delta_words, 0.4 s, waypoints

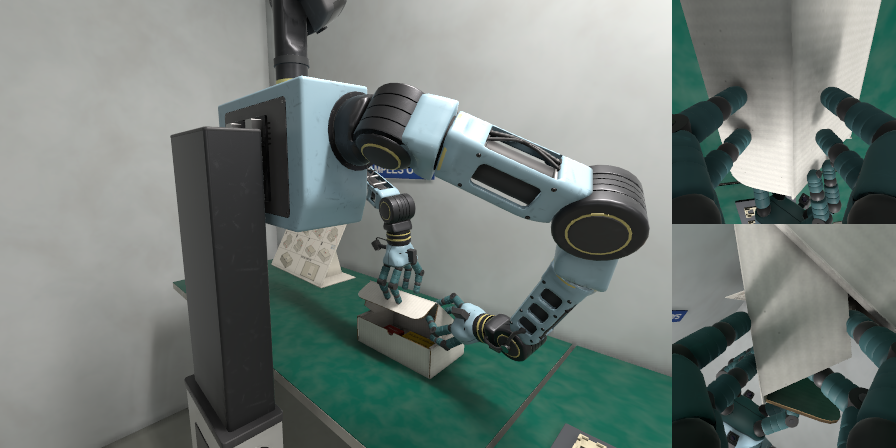R 246 382 773, -40 25 88, -58 67 -46, 62, tips 18 -30 130, 19 48 131, -19 19 129, -19 -26 130. L 165 337 830, 9 99 7, 78 -11 62, 51, tips 19 34 131, 19 -34 131, -19 -35 131, -19 34 131. Base. Camera 1337, 0 19 98, 100 2 0

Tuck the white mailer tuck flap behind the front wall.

R right 1 up 1 near 1 tipaway 0 close 15t500509498i500475498m500499500r500508498 L right 7 down 15 away 6 tipaway 0 open 1t500500500i500500500m500500500r500500500 B500500500
